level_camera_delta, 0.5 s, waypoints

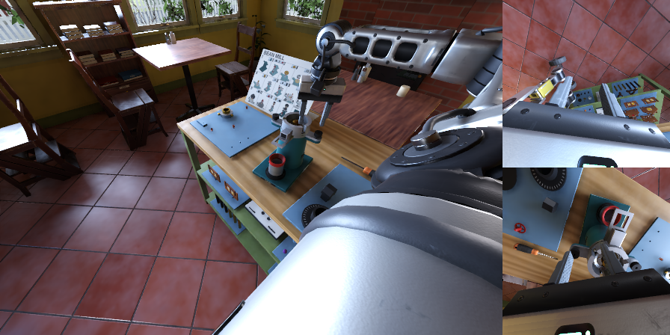R 185 309 485, 1 100 0, -98 1 21, 52. L -392 339 -2, 0 100 -1, -21 1 98, 52. Base. Head -42 47. Camera 1342, 0 73 68, 100 0 0

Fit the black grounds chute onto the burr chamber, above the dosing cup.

R550551431499366500500 L500500500 B500500500
